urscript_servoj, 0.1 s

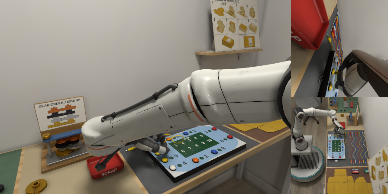R joints -28 11 108 -99 103 27, 542 -14 45, -27 -77 -58, 90 -42 13, 0, tips 22 56 153, 26 77 156, 9 64 89, -14 61 80, -31 59 72. Torso joints 296. Base. Camera 91 312 419, 84 -45 -31, -48 -88 -3
servoj([-0.4900, 0.1915, 1.8924, -1.7223, 1.7964, 0.4714])
rq_move(255)
set_thumb([0.022, 0.056, 0.153])
set_index([0.026, 0.077, 0.156])
set_middle([0.009, 0.064, 0.089])
set_ring([-0.014, 0.061, 0.080])
set_little([-0.031, 0.059, 0.072])
set_torso([0.296])
set_base([0.000, 0.000, 0.0000])

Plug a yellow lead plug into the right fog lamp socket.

servoj([-0.4897, 0.1932, 1.8956, -1.7246, 1.8021, 0.4639])
set_thumb([0.025, 0.062, 0.151])
set_index([0.028, 0.070, 0.152])
set_middle([0.009, 0.064, 0.090])
set_ring([-0.014, 0.061, 0.081])
set_little([-0.031, 0.059, 0.073])
